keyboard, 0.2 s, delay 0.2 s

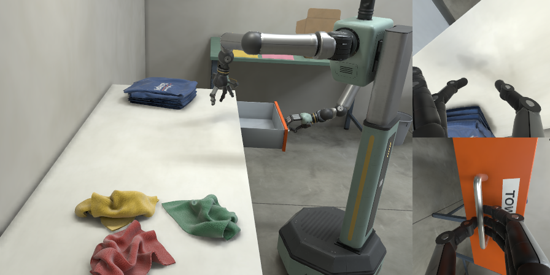R 514 931 2281, -94 35 2, -35 -94 0, 3, tips 0 -12 144, 23 9 146, 0 9 146, -23 9 146. L 90 711 2039, -12 99 8, -59 -1 -81, 50, tips 0 35 145, 23 -102 129, 0 -33 146, -23 -103 129. Base. Camera 1625, 2 41 91, 100 -5 0

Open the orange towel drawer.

R> d6 f1 s1 x3 L> x1
